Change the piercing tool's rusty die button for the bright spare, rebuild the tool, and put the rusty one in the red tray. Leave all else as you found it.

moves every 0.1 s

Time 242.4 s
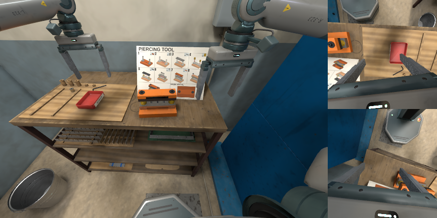C544 R549567337500600500401500484128e629515312 L414566373500600500401500484128e375512298 E491544

R500500499 L500500499
L500500498
L499500497 B500501498
R500500500500499500500 L499500495500499500500 B501503496
L498499494 B502505494
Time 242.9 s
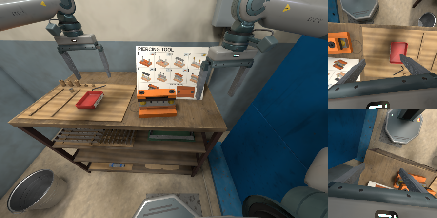C544 R549568337500600500401500484128e629515313 L414566372500600500401500484128e375512298 E491544

R499499501500498500500 L496499492500498500500 B502506492
R498499501500498500500 L495500490500497500500 B503507491
R499499501500497500500 L496499487500497500500 B503508489
R499499501500497500500 L496499486500497500500 B504509487
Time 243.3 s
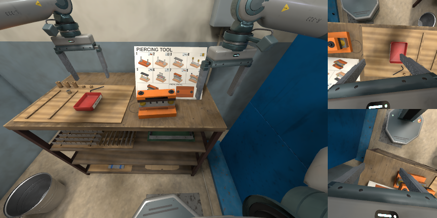C544 R549567337500600500402500482128e629515313 L413566370500600500402500481128e373512295 E491544

R499500502500496500500 L495500485500496500500 B504511485
R499500502501496500500 L495499483500496500500 B505512484
R498500503501495500500 L494499482500496500500 B505513483
R499499503501495500500 L494499480500496500500 B505514482
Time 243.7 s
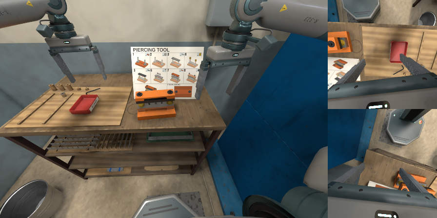C544 R549567338500600500403500477128e629515314 L411566365500600500403500477128e370512291 E491544

R499499503500495500500 L495499478500495500500 B505515481
R499499503500495500500 L495499477500495500500 B506515480
R499500504500495500500 L495499477500494500500 B506516480
R500501505500494500500 L496499478500494500500 B506516479
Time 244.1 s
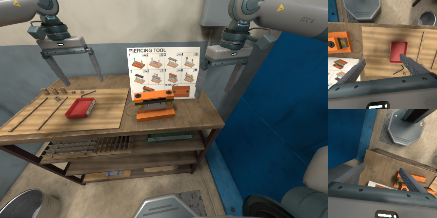C544 R548567340500600500404500472128e629516315 L410566359500600501404500472128e366512287 E491544

R500501505500494500500 L496499477499494500500e488499484 B506516478
R499500504500494500500 L496499475499494500500e488498484 B507516478
R499500504500494500500 L497499475499494500500 B507517478
R498500504500494500500 L496500475500494500500 B506517479
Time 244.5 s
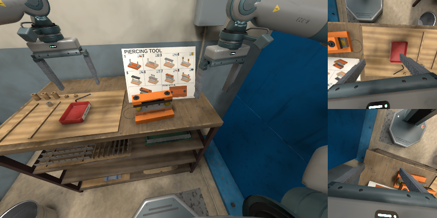C544 R548568342500600500406500466128e628516316 L408566352500600500406500466128e362511281 E491544

R498500504500494500500 L497500476500494500500 B506516479
R499499503500495500500 L497499475500494500500 B506516479
R500499503500495500500 L499498477500495500500 B506515480
R500500504500495500500 L499499478499495500500 B505514481
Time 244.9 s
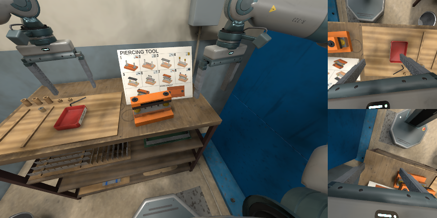C544 R547567343500600500408500461128e627517317 L407566345500600500408500460128e358512276 E491544

R499500503500495500500 L499499478500495500500 B505513482
R499500503500495501500 L499499479500495500500 B505513482
R499500503501495501500 L499499480500496500500 B505512484
R498500503501496500500 L500499482499496500500 B504511486
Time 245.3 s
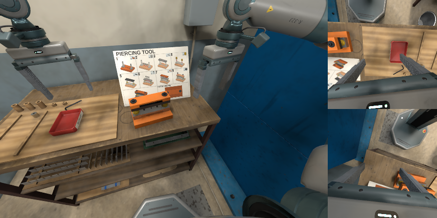C544 R547568344500600500410500456128e626517318 L406566339500600501410500456128e355512272 E491544

R499500502501496500500 L500499484 B503510488
R500499501500497500500 L501499486500497500500e496499492 B503509489
R500499501 L501499488500497500500e496499492 B503507490
R500499501500498500500 L501499490 B502506492
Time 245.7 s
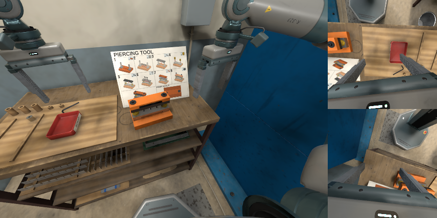C544 R546567345500600500412500453128e626517318 L406566335500600500412500453128e354512270 E491544

L501499492 B502504494
L501499494500499500500 B501503496
R500500500500499500500 L501499496
R501500500
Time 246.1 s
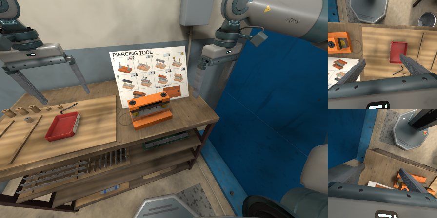C544 R546567345500600500412500452128e625517318 L406566333500600500412500452128e353512269 E491544

R501500499
hold
hold
hold
E512496
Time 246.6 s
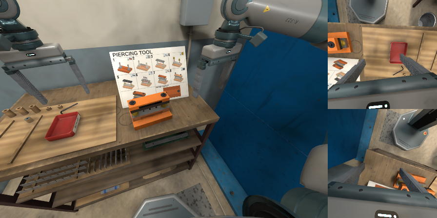C544 R546568345500600500413500452128e625517318 L406566333500600500412500452128e353512269 E491544

E539487
E572475
E596466
E602464
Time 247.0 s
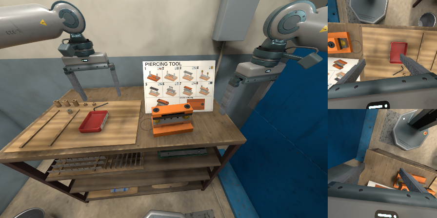C539 R570569331500600500404500472128e642519287 L432568350500600500404500472128e365514300 E504540

E585470
E554481
hold
hold
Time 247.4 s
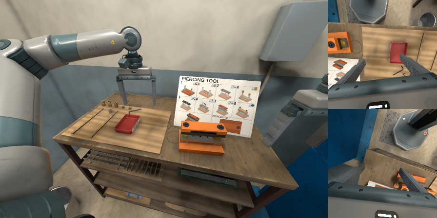C533 R597572306500600500400500501128e653521243 L470570364500600500400500501128e391516334 E521534

hold
hold
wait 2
R495499504500521500460
R490500510500543500460e491488512
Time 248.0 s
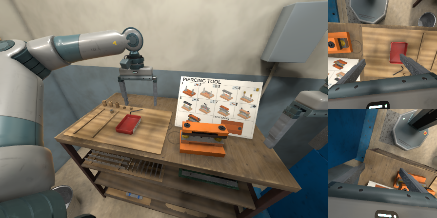C533 R598572305500600500400500505127e653521242 L471570364500600500400500502128e393516336 E522533

R484499515500562500460e486481516
R482499518500571500460e483476517
R480499518501575500460e481476518
R481500518501577500484e480475518
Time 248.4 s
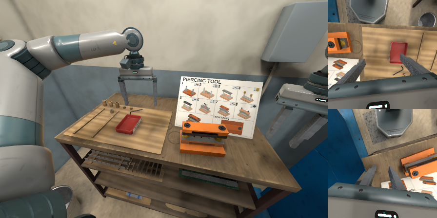C533 R593571310500600499426500567047e648515247 L471570364500600500400500502128e393516335 E522533

R481500518501578500500e479476518
R481500519501578500500e478474517
R480499519501578500500e476474518
R480499518500577500500e475473517
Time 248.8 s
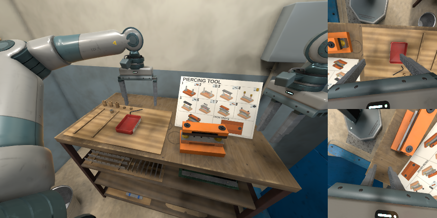C533 R587572315500600500488500599042e642507251 L471570364500600500400500502128e393516336 E522533

R480499518500577500500e473473517
R481500519501577500500e471473516
R481500519501578500500e470472515
R481500519501578500500e468472515
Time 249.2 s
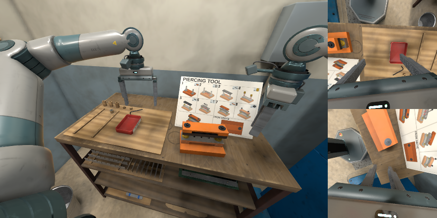C533 R580572322500600499571500570042e634498256 L471570364500600500400500502128e393516335 E522533

R480499518501578500500e466472515
R480499518501577500500e463472514
R481499518501577500500e460472514
R481499519501577500500e458472514
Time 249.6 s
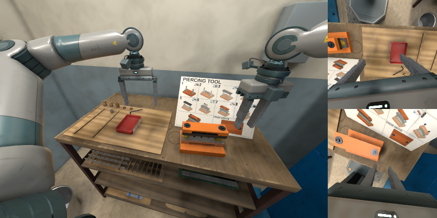C533 R574572328500600499600500496042e623490260 L471570364500600500400500502128e393516335 E522533

R481499519501578500500e455473514
R481500519500578500500e453474515
R481502519500578500500
R481505518500575499500
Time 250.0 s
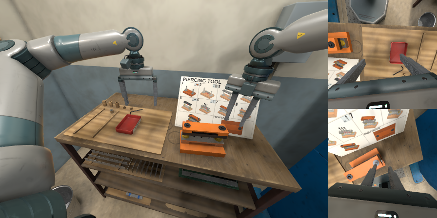C533 R568572334500600499566500425042e610481263 L471570364500600500400500502128e393516335 E522533

R485513515501561499500e464490517
R489519510501544499500e480501517
R495517505501526500500
hold
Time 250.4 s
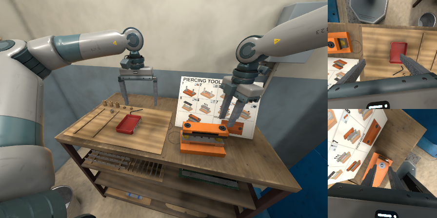C533 R564576338501600500516499401042e602479267 L471570364500600500400500502128e393516335 E522533

hold
hold
hold
hold
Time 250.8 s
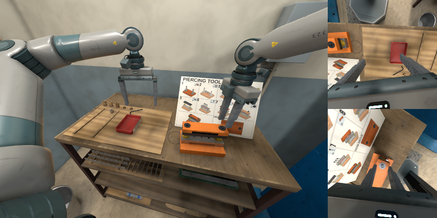C533 R564577339500600500511500401042e602479268 L471570364500600500400500502128e393516335 E522533

R500500499
hold
R500500498
hold
hold
R501499498
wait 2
R501506498500516500500e508510507
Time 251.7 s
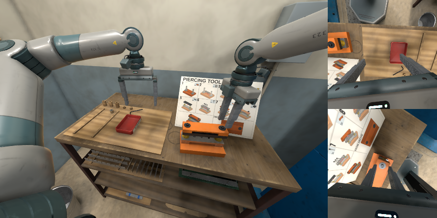C533 R564578338500600500512500401042e602479268 L471570364500600500400500502128e393516335 E522533

R501513498500531500500e516519511
R501519498500539500500e517521513
R501519499500537500500e509515511
R501515499500526500500
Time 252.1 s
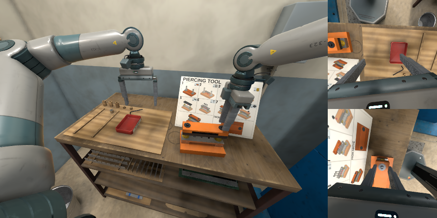C533 R564581338500600500484500401042e606484270 L471570364500600500400500502128e393516335 E522533

R500511499500514500460
R500507498500506500460
R501504499500502500471
R501503498
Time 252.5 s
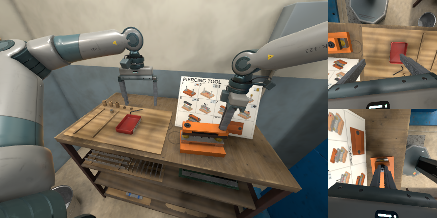C533 R564584339500600500467500406012e606484271 L471570364500600500400500502128e393516335 E522533

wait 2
R501501498
R501499498
hold
R501499498500499500530
hold
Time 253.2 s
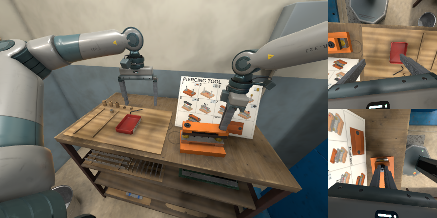C533 R564584338500600500467500406029e606484271 L471570364500600500400500502128e393516335 E522533

hold
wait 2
R500501499
R500503499
hold
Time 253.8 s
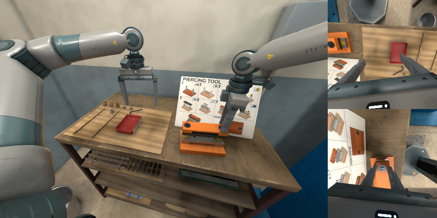C533 R564584338500600500467500406042e606484271 L471570364500600500400500502128e393516335 E522533

hold
R501501498
R501500498500500500460
R501500498500500500460
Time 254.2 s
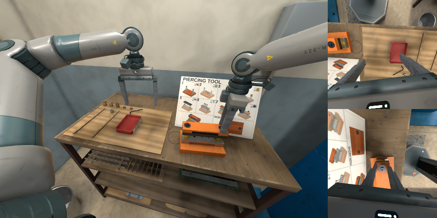C533 R564585338500600500467500406041e606485271 L471570364500600500400500502128e393516335 E522533

R500501498500500501471
hold
hold
R500501498500500500500
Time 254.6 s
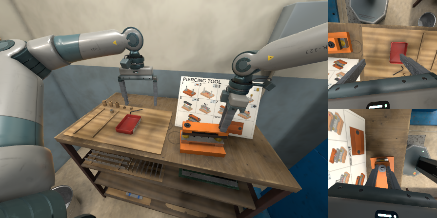C533 R564585338500600500467500406029e606485271 L471570364500600500400500502128e393516335 E522533

hold
hold
R501500498500491500500
R501500498500481500500
R501500498500472500500
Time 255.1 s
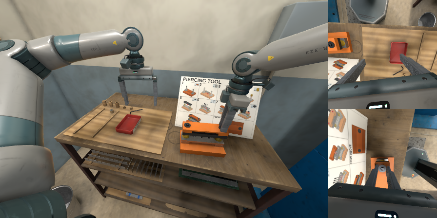C533 R564585338500600500476500403029e607485271 L471570364500600500400500502128e393516335 E522533

R500500498500468500500
R500500498500467500500
R500499498500468500500
R500499498500476500500
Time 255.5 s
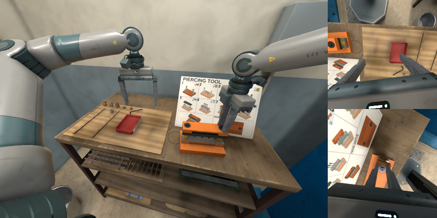C533 R564585338500600500505500400029e610489272 L471570364500600500400500502128e393516335 E522533

hold
hold
hold
hold
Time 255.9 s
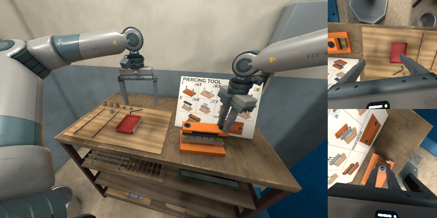C533 R564585338500600500517500402029e612490272 L471570364500600500400500502128e393516335 E522533

hold
R500499498500490500500
R500499498500480500500
R500499498500472500500
R501499498500468500500
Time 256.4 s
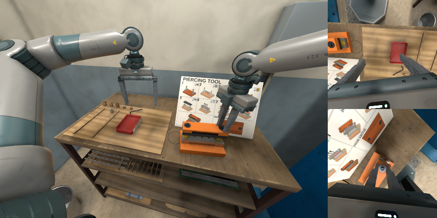C533 R564585338500600500532500405029e613492273 L471570364500600500400500502128e393516335 E522533

R501499498500467501500
R501499498500469500500
R501499498500477500500
R501500498500486500500
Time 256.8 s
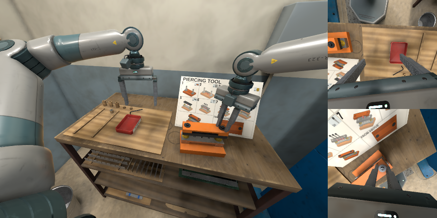C533 R564585338500600500558500418029e616495274 L471570364500600500400500502128e393516335 E522533

hold
hold
hold
hold
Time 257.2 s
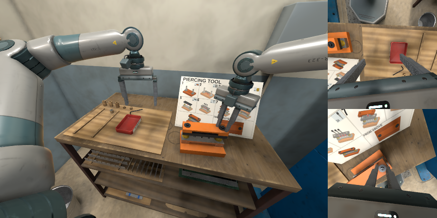C533 R564585338500600500564500423029e617496274 L471570364500600500400500502128e393516335 E522533

R501500498500490500500
R501500498500480500500e501506505
R501500498500472500500
R501500498500469500500
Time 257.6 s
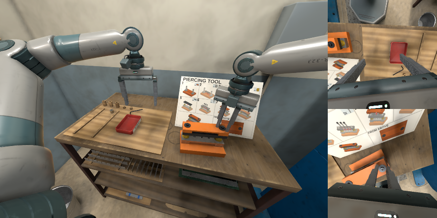C533 R564585338500600500577500437029e618497274 L471570364500600500400500502128e393516335 E522533

R501500498500468500500
R501500498500468500500
R501499498500476500500
hold
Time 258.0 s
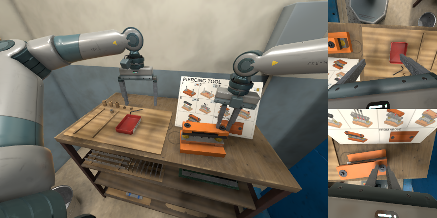C533 R564585338500600500593500463029e620500275 L471570364500600500400500502128e393516335 E522533

hold
hold
hold
hold
R501499499500500500510
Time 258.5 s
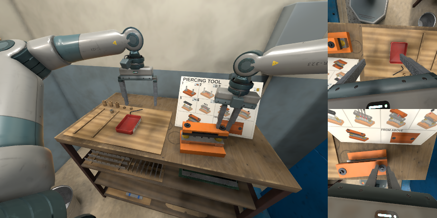C533 R564585338500600500594500465029e620501275 L471570364500600500400500502128e393516335 E522533

R501499499500500500507
hold
R500500499
R500499498
R500496498
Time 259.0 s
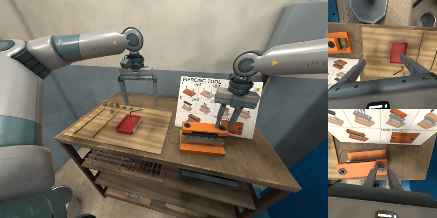C533 R564585338500600500594500465036e620501275 L471570364500600500400500502128e393516335 E522533

R501495498
hold
hold
hold
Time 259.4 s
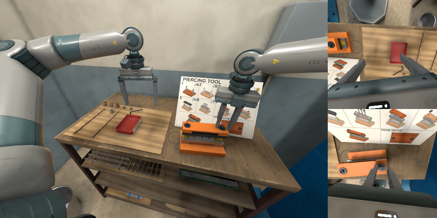C533 R564584338500600500594500465036e620501275 L471570364500600500400500502128e393516335 E522533

R500499499500500500482
hold
hold
hold
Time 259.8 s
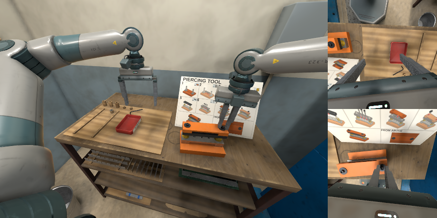C533 R564584338500600500594500465018e620501275 L471570364500600500400500502128e393516335 E522533

R501500499
R501502499
hold
R501502498
hold
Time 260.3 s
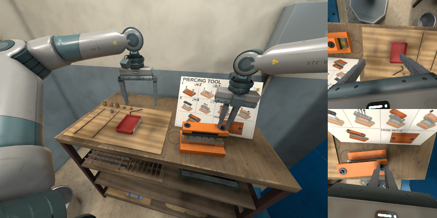C533 R564584338500600500594500465018e620501275 L471570364500600500400500502128e393516335 E522533

R500500498500500500482
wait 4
R501502498
R501505498
R501508498
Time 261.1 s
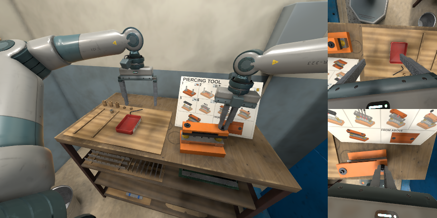C533 R564584338500600500594500465012e620501275 L471570364500600500400500502128e393516335 E522533

R501511498
R501514498
R501516498499498500500
R501517498499492500500
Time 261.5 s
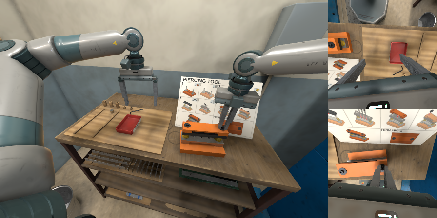C533 R564585339500600501594500466012e620501276 L471570364500600500400500502128e393516336 E522533

R501517498499484500500
R501517498499478500500
R501517498499474500500
R501517499499473500500e503514508
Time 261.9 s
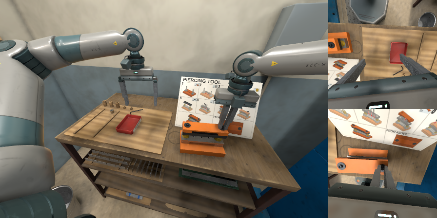C533 R564585339500600501598500482012e621503277 L472570365500600500400500502128e393516337 E522533

R501517499499472500500
R501517499499472500500
R501517499499472500500
R501517499499472500500
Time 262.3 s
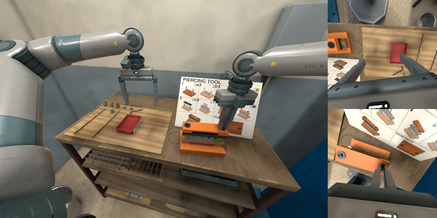C533 R564585339500600500600500510012e622505278 L472570365500600500400500502128e393516337 E522533

R501517499500473500500
R501517498500479500500
R501516498
R501512498
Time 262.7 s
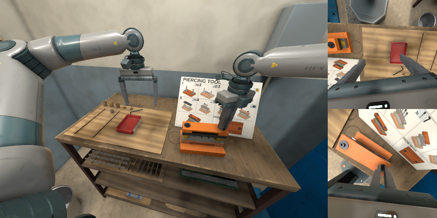C533 R564585339500600501595499531012e624507278 L471570365500600500400500502128e393516337 E522533

R501508498
R501503498
R501500498499499501527
R501499498
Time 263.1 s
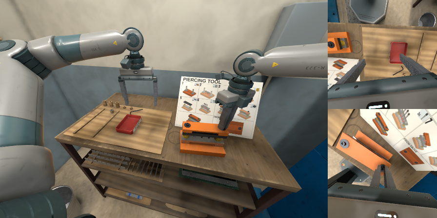C533 R564584339500600501594499534022e623507277 L471570364500600500400500502128e393516336 E522533

R500499498
R499497498500499500500
hold
R500497499
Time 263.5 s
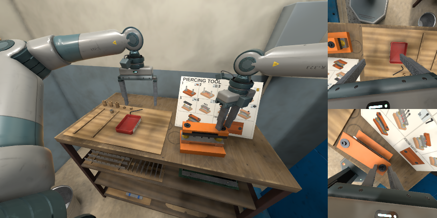C533 R564584338500600500594500534039e623507277 L471570364500600500400500502128e393516335 E522533

R501496499
hold
hold
hold
